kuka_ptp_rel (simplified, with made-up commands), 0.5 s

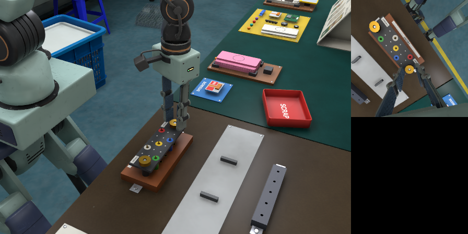R joints -8 15 17 129 -8 37 -38, 354 143 81, 0 -1 -100, -93 36 0, 34. Torso joints 306. Camera 684 -484 613, -37 71 -60, 88 47 0

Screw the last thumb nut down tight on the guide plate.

PTP_REL {A1 0.00, A2 0.01, A3 0.05, A4 -0.02, A5 -0.02, A6 0.02, A7 -0.20}
GRIP(0.0)
